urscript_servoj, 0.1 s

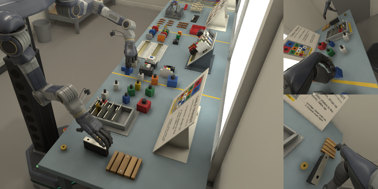R joints -15 16 38 106 -2 -83 -22, 480 -313 98, -1 -9 -100, 100 -10 0, 96, tips 15 -36 106, 21 130 107, 4 130 108, -12 131 105, -31 124 85. L joints 85 74 -102 99 102 -57 -56, 407 286 110, 0 0 -100, -46 89 0, 6, tips 15 -37 124, 24 -59 125, 6 -57 125, -10 -40 62, -21 -40 56. Torso joints 637. Base. Camera 877 -953 960, -22 74 -63, 95 32 5
servoj([-0.2692, 0.2803, 0.6695, 1.8574, -0.0367, -1.4418, -0.3787]) # right
rq_move(0) # right
set_thumb([0.015, -0.036, 0.106]) # right
set_index([0.021, 0.130, 0.107]) # right
set_middle([0.004, 0.130, 0.108]) # right
set_ring([-0.012, 0.131, 0.105]) # right
set_little([-0.031, 0.124, 0.085]) # right
servoj([1.4792, 1.2840, -1.7765, 1.7305, 1.7768, -1.0005, -0.9807]) # left
rq_move(240) # left
set_thumb([0.015, -0.037, 0.124]) # left
set_index([0.024, -0.059, 0.125]) # left
set_middle([0.006, -0.057, 0.125]) # left
set_ring([-0.010, -0.040, 0.062]) # left
set_little([-0.021, -0.040, 0.056]) # left
set_torso([0.637])
set_base([0.000, 0.000, 0.0000])

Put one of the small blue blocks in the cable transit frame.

servoj([-0.2685, 0.2817, 0.6694, 1.8565, -0.0373, -1.4421, -0.3796]) # right
set_thumb([0.015, -0.036, 0.107]) # right
set_index([0.021, 0.129, 0.107]) # right
set_little([-0.031, 0.124, 0.084]) # right
servoj([1.4440, 1.3691, -1.7073, 1.8160, 1.8123, -1.0227, -0.8583]) # left
rq_move(255) # left
set_thumb([0.016, -0.047, 0.121]) # left
set_index([0.022, -0.053, 0.123]) # left
set_middle([0.006, -0.052, 0.123]) # left
set_ring([-0.010, -0.040, 0.059]) # left
set_little([-0.021, -0.040, 0.054]) # left
set_base([0.000, 0.000, -0.0001])
